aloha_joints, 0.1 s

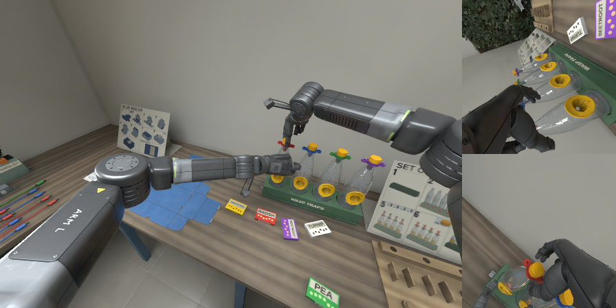R joints 106 33 -101 75 72 -71 61, 638 -223 307, 0 0 -100, 96 -27 0, 51, tips 15 14 124, 24 80 125, 7 80 125, -10 41 66, -21 39 59. L joints 85 5 -101 75 31 -10 -18, 583 -201 235, 86 -35 -37, 38 92 0, 86, tips 15 4 124, 23 -97 126, 6 -97 125, -10 -40 66, -21 -39 59. Torso joints 360. Base. Head 0 36. Camera 84 -2 648, 80 0 -59, 0 -100 0
[1.486, 0.095, -1.757, 1.302, 0.543, -0.167, -0.308, 0.89, 0.015, 0.004, 0.124, 0.023, -0.097, 0.126, 0.006, -0.097, 0.125, -0.010, -0.040, 0.066, -0.021, -0.039, 0.059, 1.851, 0.583, -1.771, 1.301, 1.250, -1.237, 1.058, 0.53, 0.015, 0.014, 0.124, 0.024, 0.080, 0.125, 0.007, 0.080, 0.125, -0.010, 0.041, 0.066, -0.021, 0.039, 0.059, 0.360, 0.000, 0.000, 0.000, 0.002, 0.627]

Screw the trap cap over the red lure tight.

[1.485, 0.094, -1.757, 1.301, 0.542, -0.166, -0.308, 0.90, 0.015, 0.004, 0.124, 0.023, -0.097, 0.125, 0.006, -0.097, 0.125, -0.010, -0.040, 0.065, -0.021, -0.039, 0.059, 1.857, 0.535, -1.790, 1.270, 1.220, -1.323, 1.226, 0.53, 0.015, 0.014, 0.124, 0.024, 0.079, 0.125, 0.007, 0.080, 0.125, -0.010, 0.041, 0.066, -0.021, 0.039, 0.059, 0.360, 0.000, 0.000, 0.000, 0.004, 0.629]
